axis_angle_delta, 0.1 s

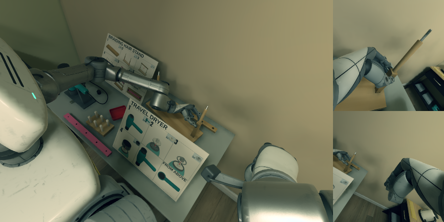R 367 -361 480, 23 -10 -97, 97 2 23, 0, tips 23 48 87, 19 51 134, 6 47 80, -10 43 71. L 636 -117 145, -5 -89 -45, -100 5 2, 16, tips 16 -32 134, 25 -65 136, 7 -65 135, -11 -47 60. Base. Camera 102 -264 861, 52 34 -78, 66 -75 11

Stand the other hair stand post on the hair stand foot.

right position: 0.0 0.0 0.0; rotation: -0.97 0.23 0.01 0.1; thumb: 0.0 0.0 0.0; index: 0.0 0.0 0.0; middle: 0.0 0.0 0.0; ring: 0.0 0.0 0.0
left position: 0.0 0.0 -0.2; gripper: 0.2; thumb: -0.3 -2.4 -0.8; index: -0.1 1.3 -0.5; middle: -0.1 1.1 -0.5; ring: 0.0 0.1 0.0
